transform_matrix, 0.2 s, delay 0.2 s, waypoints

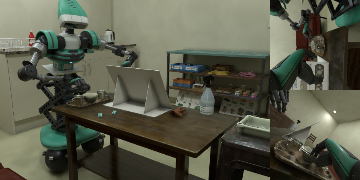R 390 -109 691, 71 -6 -70, 70 -5 72, 4, tips 16 38 125, 24 57 126, 6 56 125, -10 43 56, -22 41 51. L 529 166 762, 56 -37 -74, 56 83 0, 70, tips 15 -4 125, 24 -89 126, 6 -89 126, -10 -40 66, -22 -39 59. Base. Camera 1784 -1238 1092, -62 75 -22, 77 63 0
right matrix: 0.077 0.697 0.713 0.390 0.997 -0.051 -0.057 -0.109 -0.003 0.715 -0.699 0.691; gripper: 0.004; thumb: 0.016 0.038 0.125; index: 0.024 0.057 0.126; middle: 0.006 0.056 0.125; ring: -0.010 0.043 0.056; little: -0.022 0.041 0.051
left matrix: -0.614 0.561 0.556 0.529 0.419 0.828 -0.373 0.166 -0.669 0.004 -0.743 0.762; gripper: 0.070; thumb: 0.015 -0.004 0.125; index: 0.024 -0.089 0.126; middle: 0.006 -0.089 0.126; ring: -0.010 -0.040 0.066; little: -0.022 -0.039 0.059
base: 0.000 0.000 0.000

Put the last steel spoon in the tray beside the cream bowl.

right matrix: 0.077 0.697 0.713 0.389 0.997 -0.052 -0.057 -0.110 -0.003 0.715 -0.699 0.682; gripper: 0.000; thumb: 0.016 0.048 0.121; index: 0.023 0.051 0.124; middle: 0.006 0.052 0.124; little: -0.021 0.041 0.051
left matrix: -0.614 0.561 0.556 0.529 0.419 0.828 -0.373 0.166 -0.669 0.004 -0.743 0.761; gripper: 0.071; index: 0.024 -0.090 0.126; ring: -0.010 -0.040 0.065; little: -0.021 -0.039 0.058
base: 0.000 0.000 0.001
